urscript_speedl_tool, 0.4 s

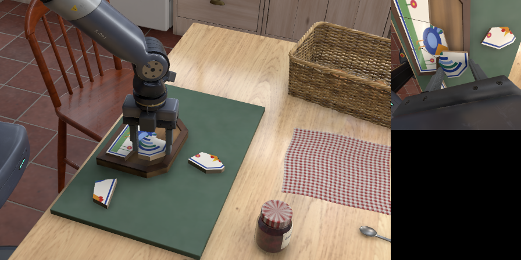R -69 773 893, 1 100 0, 99 -1 -13, 62. Base. Camera 849, 2 63 78, 100 -3 0

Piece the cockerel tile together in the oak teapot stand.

speedl(in_tool([0.106, 0.027, 0.000, 0.02, -0.01, -1.34]), a=5)
rq_move(124)
set_base([0.000, 0.000, 0.000])
